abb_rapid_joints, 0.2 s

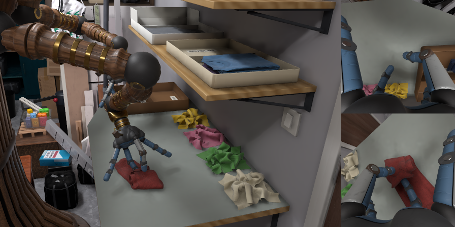R joints 24 82 -134 119 53 -102 -6, 512 -237 847, 30 -63 -72, -30 65 -70, 29, tips 0 -25 179, 143 0 160, 0 24 178, -143 0 160. L joints 68 77 -107 133 69 -87 22, 479 262 944, 0 -1 -100, -71 71 0, 44, tips 0 31 179, 145 0 159, 0 -32 179, -146 0 157. Torso joints 401. Camera 379 -1275 1552, 21 89 -41, 98 -22 3
T_ROB_R: MoveAbsJ [23.9,82.3,-133.7,119.0,52.5,-101.7,-6.1], vmax, fine, tool0;
T_ROB_R: g_MoveTo 29.2;
T_ROB_R: Set_thumb [0.0,-24.7,178.7];
T_ROB_R: Set_index [143.2,0.0,160.1];
T_ROB_R: Set_middle [0.1,24.1,178.5];
T_ROB_R: Set_ring [-143.0,0.0,160.3];
T_ROB_L: MoveAbsJ [67.9,76.8,-106.7,132.6,68.9,-86.7,22.1], vmax, fine, tool0;
T_ROB_L: g_MoveTo 43.6;
T_ROB_L: Set_thumb [0.0,31.4,178.9];
T_ROB_L: Set_index [144.8,0.0,158.7];
T_ROB_L: Set_middle [-0.1,-31.8,179.0];
T_ROB_L: Set_ring [-146.4,0.0,157.0];
Set_torso [400.8];

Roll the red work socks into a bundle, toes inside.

T_ROB_R: MoveAbsJ [24.0,82.6,-133.6,119.2,52.7,-101.8,-6.3], vmax, fine, tool0;
T_ROB_R: g_MoveTo 25.8;
T_ROB_R: Set_thumb [0.0,-23.5,178.8];
T_ROB_R: Set_index [147.2,0.0,156.1];
T_ROB_R: Set_middle [0.1,23.4,178.4];
T_ROB_R: Set_ring [-147.0,0.0,157.3];
T_ROB_L: Set_index [146.8,0.0,157.0];
T_ROB_L: Set_middle [-0.1,-32.2,178.7];
T_ROB_L: Set_ring [-147.0,0.0,157.3];
